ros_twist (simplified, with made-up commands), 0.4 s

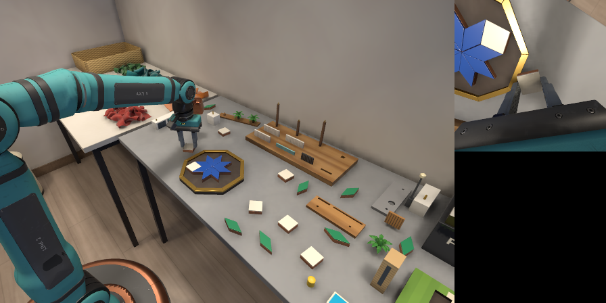R 513 345 61, 0 1 -100, -86 51 1, 40. Base. Camera 387 -508 637, 25 77 -59, 94 -35 -5

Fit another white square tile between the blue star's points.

twist: {linear: {x: 0.048, y: -0.103, z: -0.010}, angular: {x: 0.00, y: 0.01, z: 0.21}}
gripper: {position: 0.037}
cmd_vel: {linear: {x: 0.000, y: 0.000}, angular: {z: 0.000}}
